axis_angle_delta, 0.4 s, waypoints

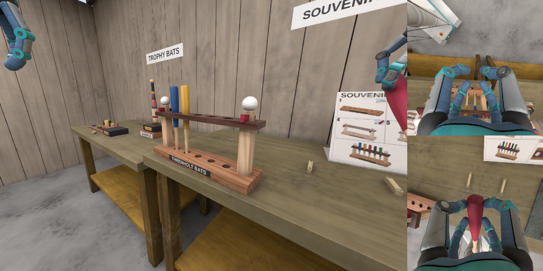R 380 -450 263, 44 -13 -89, -90 -13 -42, 38, tips 0 -26 123, 27 0 123, 0 25 123, -25 0 123. L 465 233 290, 3 -1 -100, -1 100 -1, 28, tips 0 20 123, 21 0 123, 0 -21 123, -21 0 123. Base. Head -12 15. Camera 168 -20 236, 94 -20 -26, -21 -98 0

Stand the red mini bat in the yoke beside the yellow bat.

right position: 5.0 11.7 7.7; rotation: -0.57 -0.79 0.22 15.8; gripper: 2.3; thumb: 0.0 1.0 -0.4; index: -1.5 0.0 -0.6; middle: 0.0 -1.5 -0.7; ring: 1.4 0.0 -0.6
left position: 0.0 0.0 0.0; rotation: -0.37 0.93 0.02 0.1; gripper: 2.8; thumb: 0.0 0.0 0.1; index: 0.0 0.0 0.0; middle: 0.0 0.0 0.0; ring: 0.0 0.0 0.0
base: 0.0 0.0 0.0
